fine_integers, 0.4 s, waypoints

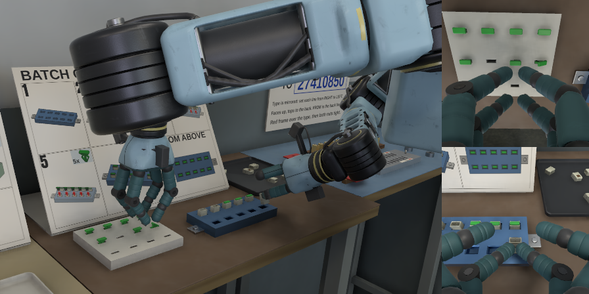R 353 -111 66, 82 -24 -52, -28 -96 0, 37, tips 19 -26 111, 19 27 111, -19 8 128, -19 -8 128. L 462 135 61, 0 0 -100, -28 -96 0, 5, tips 19 11 132, 19 -11 131, -19 -10 131, -19 10 131. Base. Camera 2 727 394, 46 -84 -27, -86 -50 8
35285,-11135,6577,25943,-3747,14539,3687,1857,-2648,11078,1857,2660,11090,-1857,799,12808,-1857,-822,12821,46152,13534,6074,-31079,4425,6,527,1853,1068,13151,1857,-1079,13072,-1857,-1032,13119,-1857,1033,13110,0,0,0

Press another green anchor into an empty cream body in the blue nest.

35597,-11186,5642,26110,-3758,14502,3646,1857,-2616,11060,1857,2607,11021,-1857,311,12604,-1857,-412,12610,46221,13562,4008,-31081,4414,61,551,1853,1051,13100,1857,-1074,13120,-1857,-1043,13115,-1857,1044,13106,1,-3,-1
